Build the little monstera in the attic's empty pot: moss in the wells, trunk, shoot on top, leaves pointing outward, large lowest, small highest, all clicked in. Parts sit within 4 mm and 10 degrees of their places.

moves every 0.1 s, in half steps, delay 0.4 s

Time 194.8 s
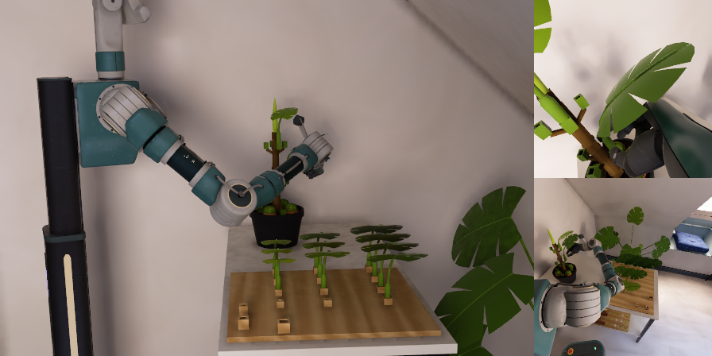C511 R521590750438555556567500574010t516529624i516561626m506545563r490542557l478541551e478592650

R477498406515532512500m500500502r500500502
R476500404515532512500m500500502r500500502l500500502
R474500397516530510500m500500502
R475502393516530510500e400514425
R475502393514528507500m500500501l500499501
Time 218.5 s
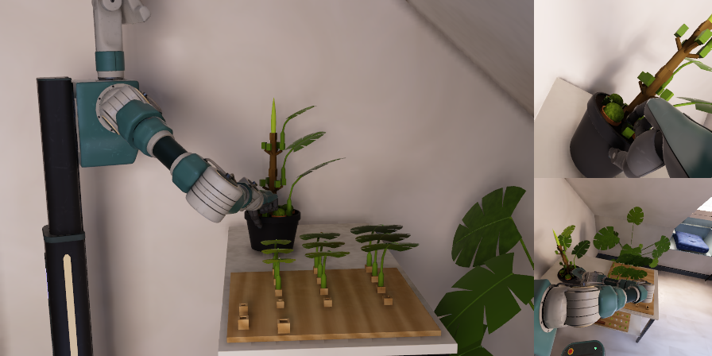C511 R497623730515587548527450582018t519529623i514577623m506545562r490543555l478542551e471577608

R545488506502464501500
R545488510502464501500
R543488511501466498500
R538490514501468498500
R529496515502474501500
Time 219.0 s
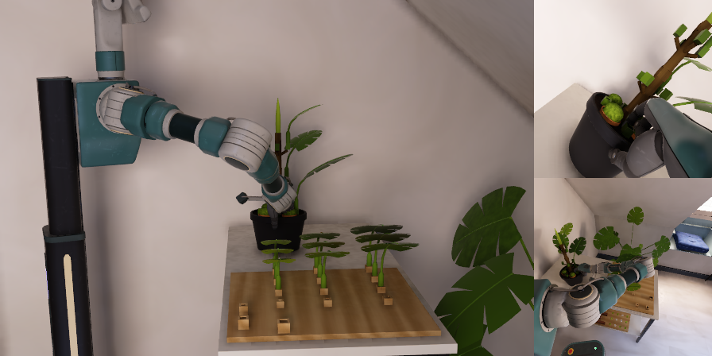C511 R507622728500586551501449586018t519528623i514577623m506545562r490543555l478542550e488552616

R520504514502480501500
R510506514t503548471
R502506513t502543477i508452480
R497504514500500500500t500520493i503478496
Rt501500500i500501500
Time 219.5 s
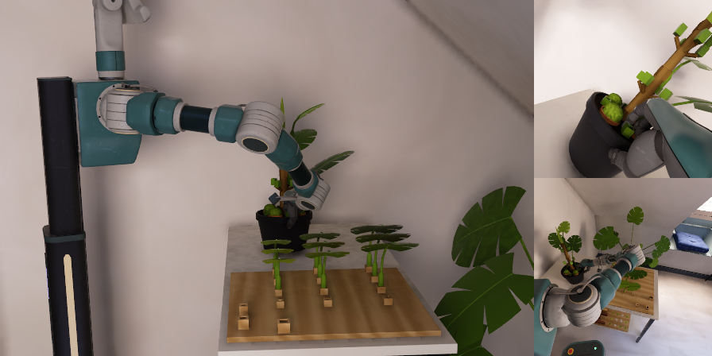C511 R516623729486586549477450583018t519528623i515577623m506545562r490543555l478542550e496544632

Rt501503499i500505500
Rt500505499i499507500
Rt500505499i500505500
Rt500503499i500505501m500500501
Rt498493500i500509502m500499505r500499502l500499501
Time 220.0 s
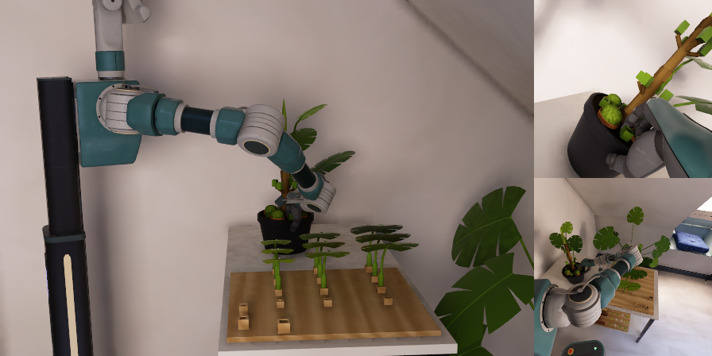C511 R517623729485585550475448582024t519520624i515573622m506545562r490543555l478542550e497546635

Rt496491500i500507502m500498507r500498506l501498505
Rt495491500i500503501m500498508r500498504l501497505
Ri500498501m500500506r500498506l501499506
Rt499500501i500496501m500501504r500499505
Ri501496501m500501503r500499505
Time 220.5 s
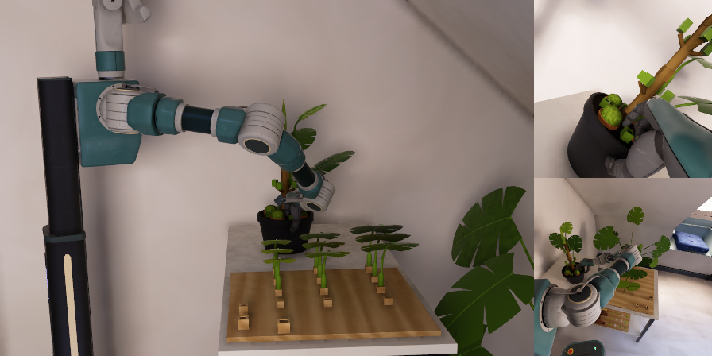C511 R517623731485586549475449582037t518513624i514586624m506544567r490542558l478541552e497545636

Rr500500502l500500502
Ri500499500r500500501
hold
R500488494
R504470482t500501500
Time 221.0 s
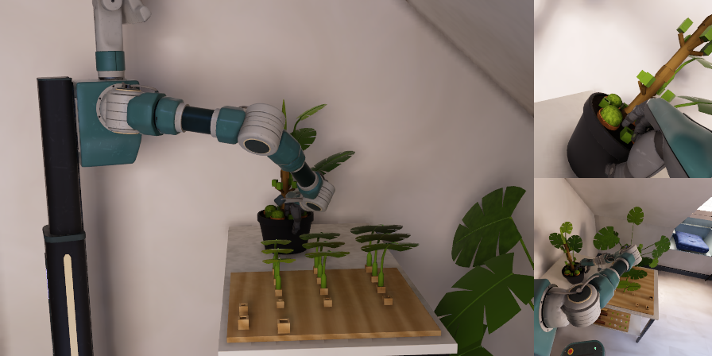C511 R517624731485586549475449582038t515510625i515583626m506544574r490540565l479540558e497545636

R505458474498502499500
R507456470t501500500i500499500
R506460472500506500500t500505500i500493500
R506466477501512498500t500510500i500489500
R502478482503522497500t500511500i500488500
R498488487507528498500t500510500i500494500
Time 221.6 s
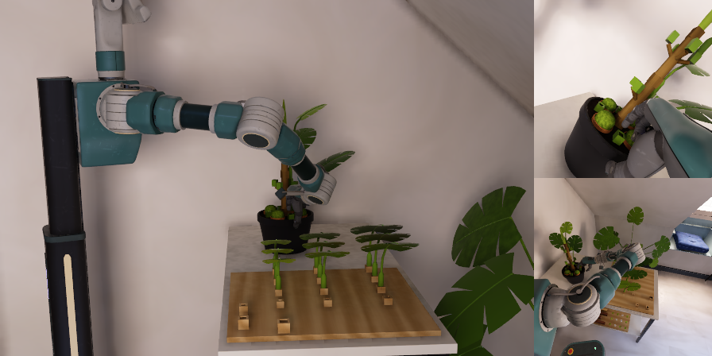C511 R518617726486586549476449583037t515511625i515582626m506544574r490540566l479539559e496541632

R498496489510534497500t500504500i500496500
R496500492511536498500t500501499i500496499
R494502493512538496500t500502500i500498500
R494504493510538495500
R496504494508534496500
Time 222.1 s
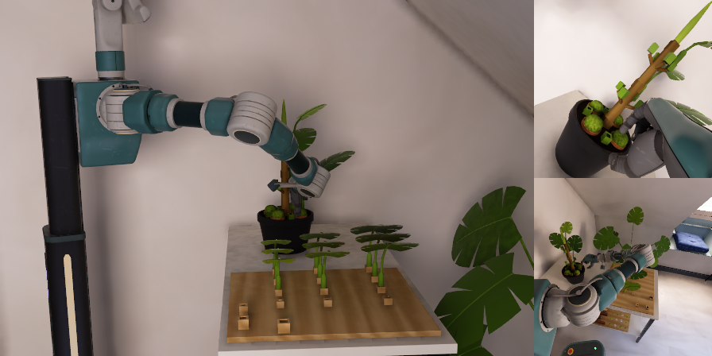C511 R520610721495585553489447584019t515523625i515570626m506544574r490540566l479539559e492538621

R495504496508530496500
R494504498508526496500
R494502498507524498500
R496500501507524498500
R494502500505522498500
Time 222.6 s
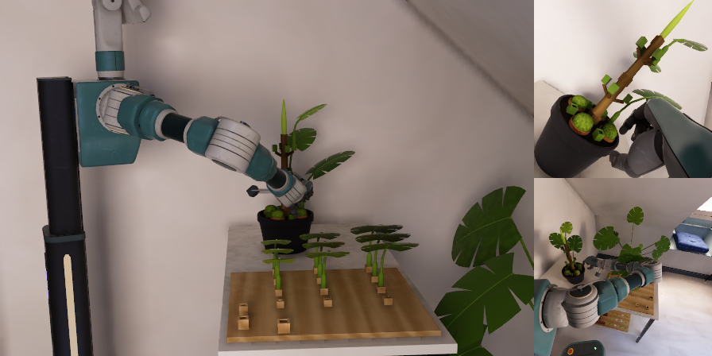C511 R520611719516580559514439578016t515525625i515569626m506544574r490540566l479539559e482550606

R494504498505526498500
R497502497505530498500
R495502492507534498500
R495500492506538500500
R495502490506540502500
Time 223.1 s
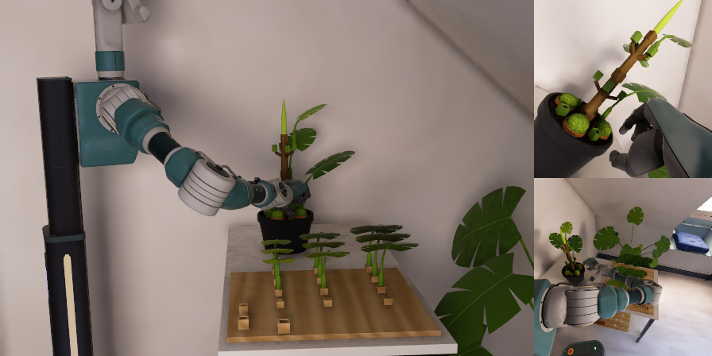C511 R520611719529576558529435571016t515526625i515569626m506544574r490540566l479539559e467572601

R493502489504540506500
R491500484502538511500
R490498481502536518500e437548556
R489496479503530522500e458532544
R487496478502524529500e477518528
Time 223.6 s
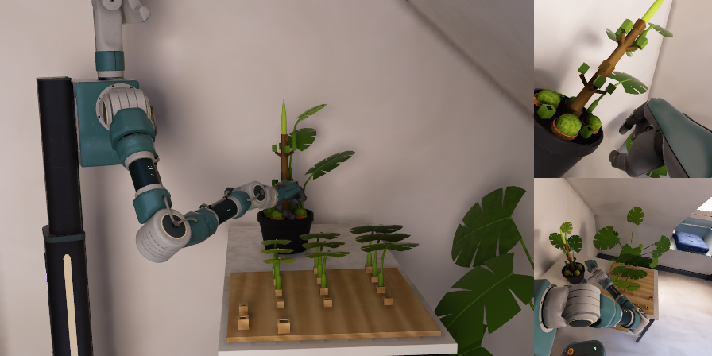C511 R520612716546574549550433555016t515526625i515569626m506544574r490540566l479539559e442601609

R486494476505518532500e493506512
R486494474508514535500e506496496
R485496471510510536500e513490483
R484496469512504536500e516484474
R482496468514502537500e514482467
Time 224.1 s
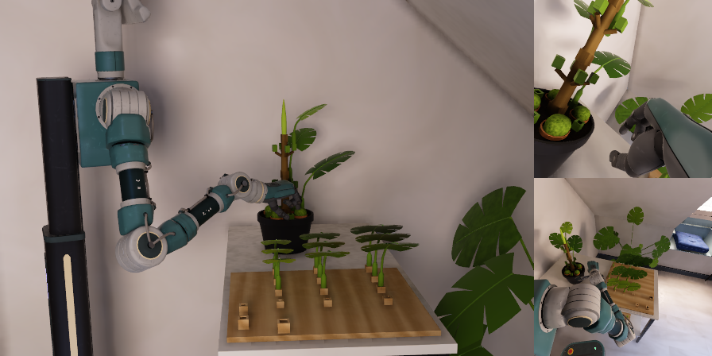C511 R517611709542582539575445536016t515526625i515569626m506544574r490540566l479539559e427612622

R482494468517500536500
R480496467518500532500
R479496465521500531500
R475498463525498530500
R472498460526498529500
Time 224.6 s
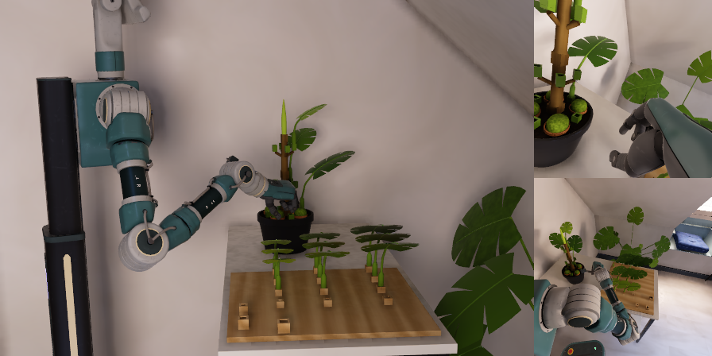C511 R512610701516587547591469526016t515526625i515569626m506544574r490540566l479539559e429609617

R469500457528500527500
R462502452529502526500
R455502447530504524500e424476470
R447502442531506520500e404478482
R443504441530510517500e392480492
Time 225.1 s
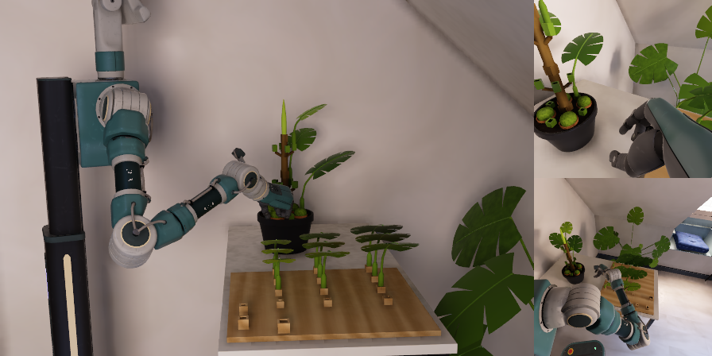C511 R505608692493577564597490523016t515526625i515569626m506544574r490540566l479539559e425603606

R445506441525512513500
R447508447520514509500
R446510444518518509500
R442514438516522508500
R436518430516526508500
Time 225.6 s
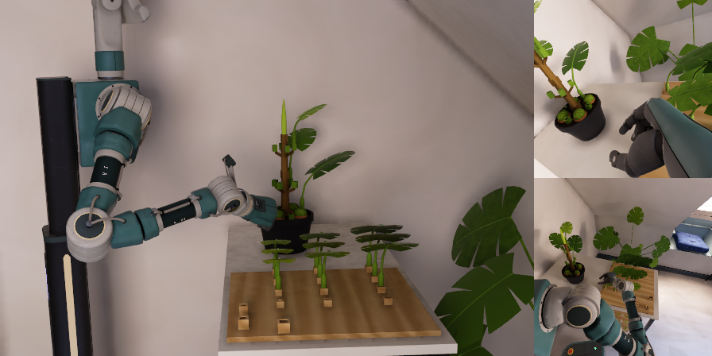C511 R491608676486553584599503515016t515526625i515569626m506544574r490540566l479539559e398596600

R437522422516530508500
R447530419514534507500
R466540419507536505500e431478554
R495550421500536500500e464496540
R523556425491532497500
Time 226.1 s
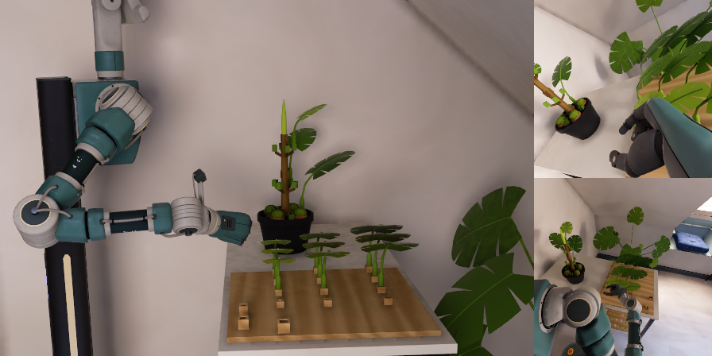C511 R478611660499540592600509497016t515526625i515569626m506544574r490540566l479539559e375590606

R550556439484524496500
R562552452480516497500
R564542466482510498500
R559532473485510499500e546528485
R558524474489510500500e546528491
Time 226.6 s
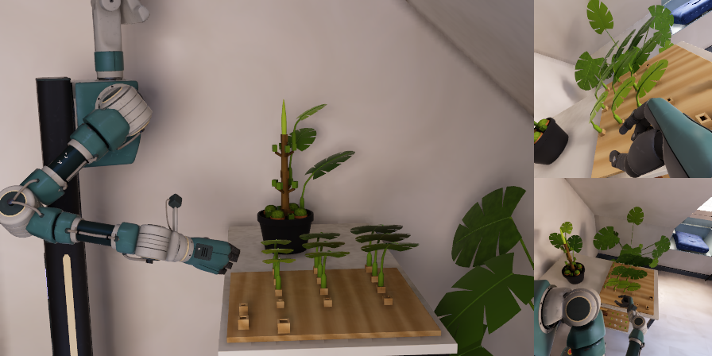C511 R478623637528541587594509466016t515526625i515569626m506544574r490540566l479539559e362589619

R558518476491512501500e544524491
R551512478496512501500
R538508482500510500500
R518504492500506500500
hold
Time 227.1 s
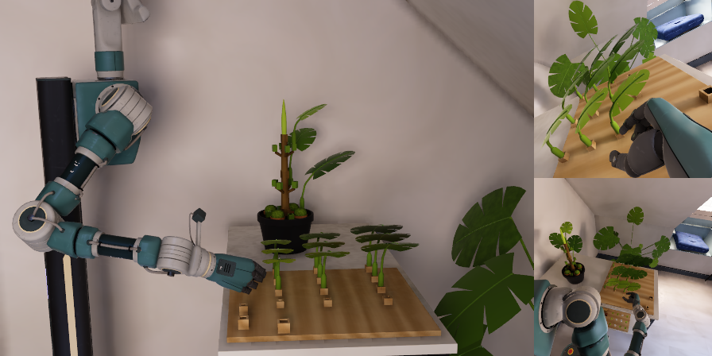C511 R494631629536550579590503457016t515526625i515569626m506544574r490540566l479539559e374597615

R499500502
hold
R502502505
R509508516
R518514528499500502500
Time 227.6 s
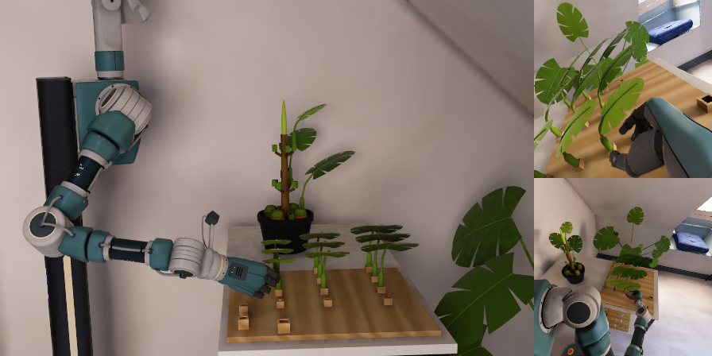C511 R499632626540550577588503452016t515526625i515569626m506544574r490540566l479539559e378598614

R522516534
R521516531
R518514528
R513510522
R507506511
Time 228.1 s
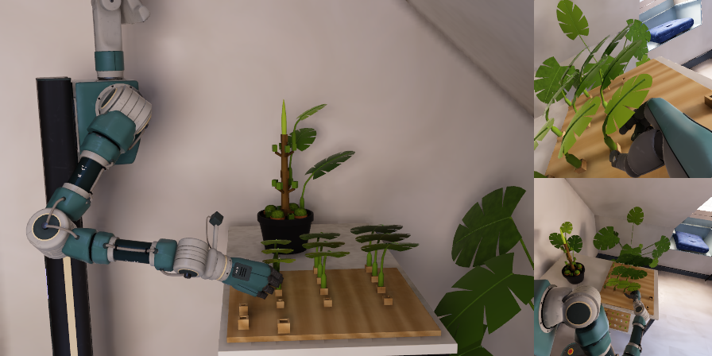C511 R502634631540550577588504452016t515526625i515569626m506544574r490540566l479539559e380600615

hold
hold
Rt500506500i500494500
Ri500493500
Rt500506499i500493499
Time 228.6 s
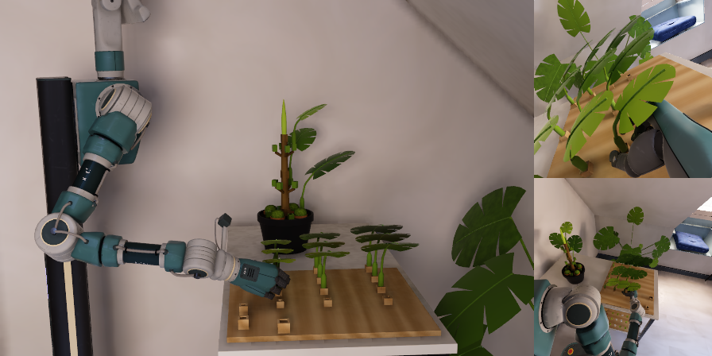C511 R505636635540550577588504452016t515526625i515569626m506544574r490540566l479539559e383602616

Rt500506499i501493499
Rt500505500i501494500
hold
Rt500504498i500496498m500500499
Rt501510496i502490495m500500497r500500497l500500498
Rt502516493i503484493l501500497
